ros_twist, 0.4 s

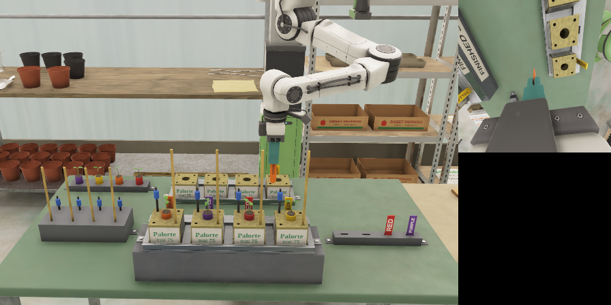R 728 -80 189, 0 0 -100, -100 -2 0, 2. Base. Camera 1905 -155 738, -91 -4 -41, -5 100 0

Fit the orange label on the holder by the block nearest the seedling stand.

twist: {linear: {x: -0.110, y: -0.205, z: -0.001}, angular: {x: 0.00, y: 0.00, z: 0.00}}
gripper: {position: 0.000}
cmd_vel: {linear: {x: 0.000, y: 0.000}, angular: {z: 0.000}}
